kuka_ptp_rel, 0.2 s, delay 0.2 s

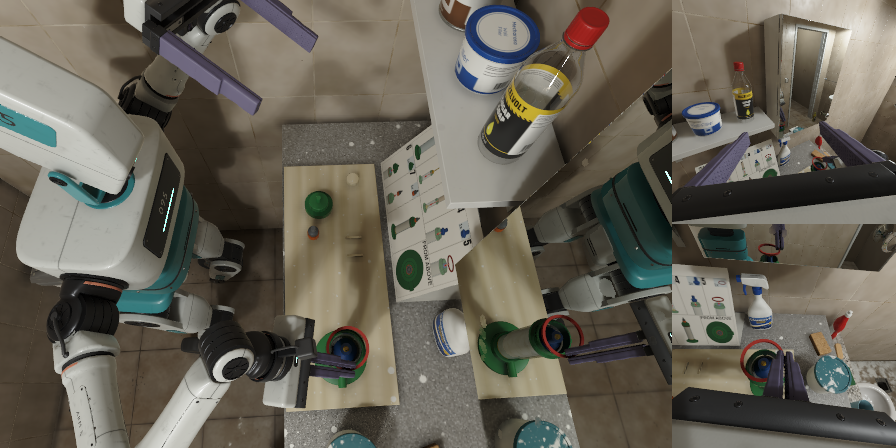R joints 112 60 -76 110 -101 92 50, 538 -297 297, 66 -2 -75, -3 -100 0, 4. L joints 137 16 -47 76 75 -99 -128, 421 28 669, 85 -43 -32, -38 -90 19, 128. Torso joints 368. Base. Camera 497 -325 1048, 1 38 -93, 100 6 3

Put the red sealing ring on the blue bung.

R: PTP_REL {A1 1.01, A2 0.21, A3 -3.00, A4 1.33, A5 -0.76, A6 -0.93, A7 0.71}
R: GRIP(0.0)
L: PTP_REL {A1 0.13, A2 -0.07, A3 0.01, A4 -0.29, A5 0.01, A6 0.00, A7 -0.16}
SET_torso({t1 -1.0})
